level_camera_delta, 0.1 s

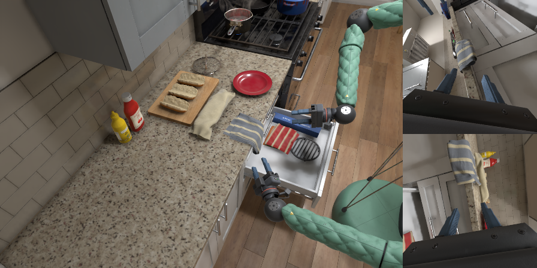R 361 918 842, -96 21 19, -20 -98 3, 50. L 170 960 614, -16 3 99, -55 82 -11, 58. Base. Camera 1366, -6 76 64, 100 8 0

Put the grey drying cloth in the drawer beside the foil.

R500500500 L496501503498502510500 B500500500
